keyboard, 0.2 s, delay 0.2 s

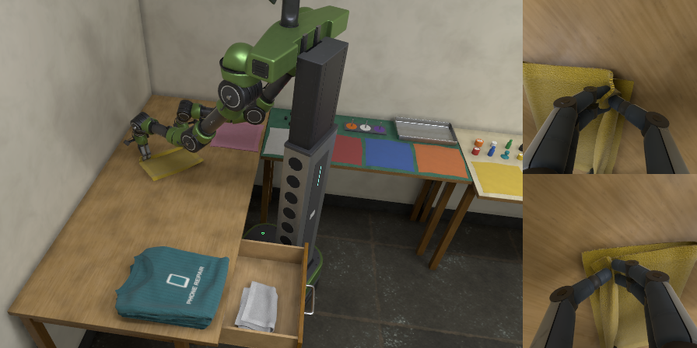R -338 1323 1756, 9 99 -13, 58 -15 -80, 0, tips 0 -6 141, 12 10 146, -12 12 146. L -523 1323 1636, 9 99 -12, -58 15 80, 0, tips 0 5 141, 12 -7 145, -12 -4 144. Base. Camera 2113, 3 65 76, 100 -5 0

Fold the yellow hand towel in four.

R> a2 w3 k2 l1 L> a2 f1 w3 k2 l1
